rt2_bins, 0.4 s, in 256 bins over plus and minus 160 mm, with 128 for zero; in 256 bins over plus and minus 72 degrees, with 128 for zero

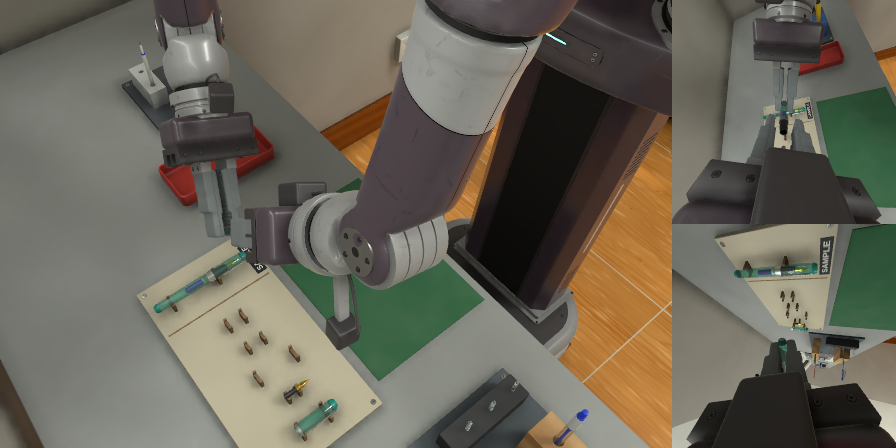R 488 -57 140, 35 67 -65, -93 15 -34, 11. L 480 6 191, 13 -73 -67, -87 23 -43, 26. Base. Camera 644 347 721, -36 -46 -81, -78 62 0

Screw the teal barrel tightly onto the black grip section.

0 128 128 128 128 128 128 254 128 128 128 129 128 128 216 128 128 128
